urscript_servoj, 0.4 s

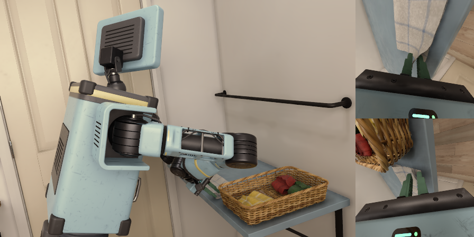R joints 96 21 -115 124 22 -93 32, 416 -67 828, 66 -3 -75, -74 12 -66, 13. L joints 97 32 -115 124 18 -89 8, 456 142 830, 69 10 -72, -72 20 -67, 13. Torso joints 444. Base. Camera -158 -1027 1352, 42 89 -17, 89 -44 -13
servoj([1.6807, 0.3592, -2.0025, 2.1582, 0.3902, -1.6199, 0.5628]) # right
rq_move(226) # right
servoj([1.7002, 0.5613, -2.0085, 2.1611, 0.3180, -1.5462, 0.1410]) # left
rq_move(226) # left
set_torso([0.444])
set_base([0.000, 0.000, 0.0000])

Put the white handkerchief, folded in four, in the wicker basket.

servoj([1.6958, 0.3461, -2.0085, 2.2045, 0.4041, -1.6715, 0.5888]) # right
rq_move(189) # right
servoj([1.7046, 0.5602, -2.0002, 2.2110, 0.3261, -1.5949, 0.1504]) # left
rq_move(188) # left
set_base([0.000, 0.000, 0.0003])
